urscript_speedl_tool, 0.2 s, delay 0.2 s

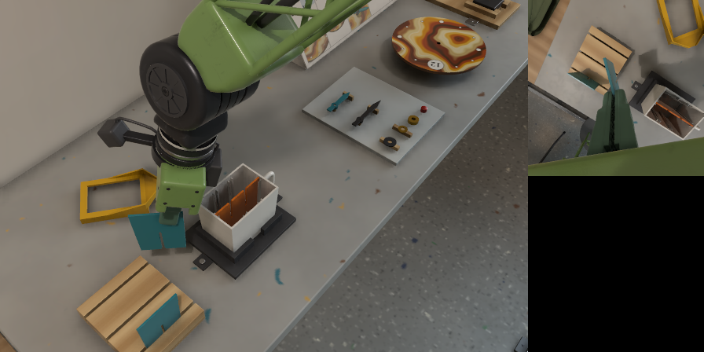R -124 568 409, -26 96 -3, -9 0 100, 2. Camera 743, 0 76 65, 100 0 0

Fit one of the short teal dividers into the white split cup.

speedl(in_tool([-0.058, 0.068, -0.015, -0.19, 0.02, 0.67]), a=5)
rq_move(255)
